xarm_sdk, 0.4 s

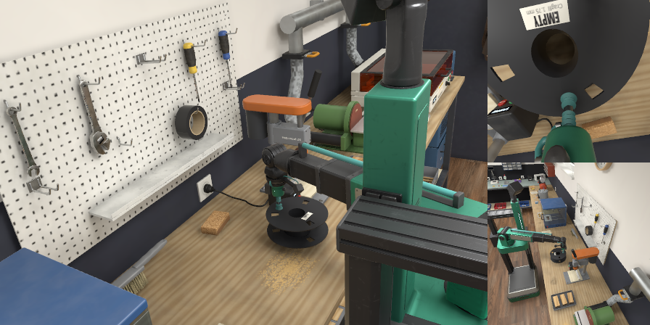R 299 622 103, 0 0 -100, -100 4 0, 0. Camera -778 -5 880, 74 51 -43, 53 -84 -10
arm.set_servo_cartesian([299.4, 622.3, 103.4, -179.9, 0.2, -92.0])
arm.set_gripper_position(0)

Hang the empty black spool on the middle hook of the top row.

arm.set_servo_cartesian([295.6, 627.4, 135.2, -180.0, 0.1, -92.0])
